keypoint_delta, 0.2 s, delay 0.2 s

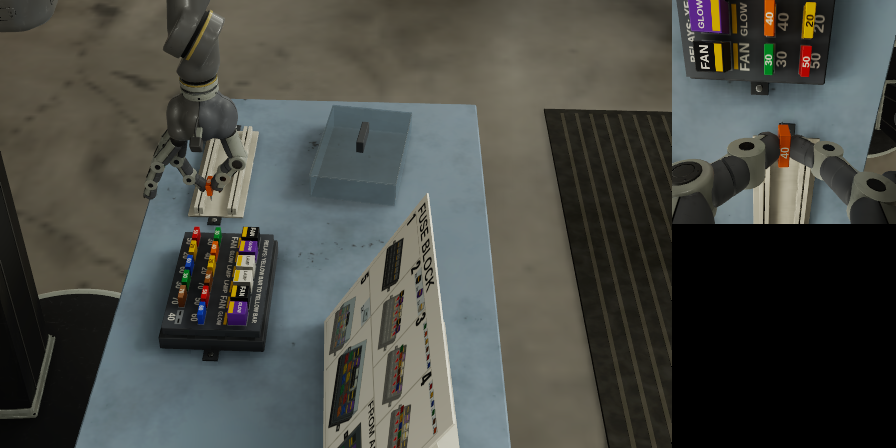R -217 1052 1381, 0 100 0, -100 0 5, 2, tips 0 -14 175, 30 95 176, 0 12 177, -30 98 175. Camera 2027, 0 64 77, 100 0 0

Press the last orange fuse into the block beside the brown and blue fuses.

R487500400496500501505500500t500521490i500500500m500466481r500500500
